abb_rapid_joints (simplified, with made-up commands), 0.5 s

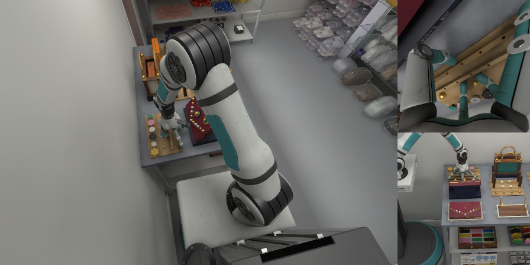R joints -26 40 111 0 29 -65, 499 215 18, 0 0 -100, -2 100 0, 54, tips 0 -35 136, 113 -37 129, 21 28 137, -20 28 136, -110 -36 132. Torso joints 755. Base. Head -12 60. Camera 8 175 824, 49 -10 -87, -21 -98 0
MoveAbsJ [-26.0,40.3,111.0,0.0,28.7,-65.3], v10, fine, tool0;
g_MoveTo 53.8;
Set_thumb [0.0,-35.1,135.9];
Set_index [112.6,-36.7,129.1];
Set_middle [20.7,28.3,136.5];
Set_ring [-20.1,28.0,135.6];
Set_little [-109.9,-35.8,131.9];
Set_torso [755.3];
Set_base [0.0,0.0,0.0];
Set_head [-11.8,60.0];

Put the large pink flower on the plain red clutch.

MoveAbsJ [-28.6,40.7,102.7,0.0,36.5,-62.6], v150, fine, tool0;
g_MoveTo 41.9;
Set_thumb [0.0,-29.9,132.8];
Set_index [112.7,-36.6,129.0];
Set_middle [16.6,22.9,132.7];
Set_ring [-17.1,24.0,132.6];
Set_little [-113.5,-36.8,128.2];
Set_base [0.2,0.0,0.0];
